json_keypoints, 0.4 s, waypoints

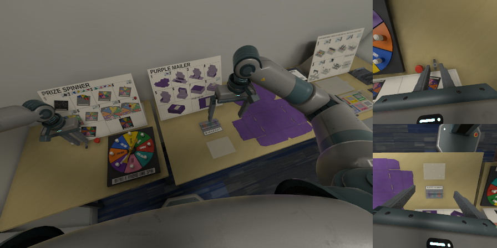R 462 -242 1019, 0 0 -100, 0 100 0, 128. L 543 474 848, 0 0 -100, -16 99 0, 30. Base. Camera 125 -11 1517, 55 -9 -83, -17 -99 0
{"right": {"points": [462.5, -242.1, 1139.3, 462.3, -316.1, 1019.3, 462.3, -168.1, 1019.3]}, "left": {"points": [543.1, 474.4, 968.1, 539.1, 499.2, 848.1, 547.2, 449.5, 848.1]}, "base": [0.0, 0.0, 0.000]}

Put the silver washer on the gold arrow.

{"right": {"points": [462.5, -242.1, 1139.2, 462.4, -316.0, 1019.1, 462.4, -168.0, 1019.2]}, "left": {"points": [543.8, 474.6, 938.9, 539.7, 499.4, 818.9, 547.8, 449.7, 818.9]}, "base": [-0.1, 0.4, 0.000]}
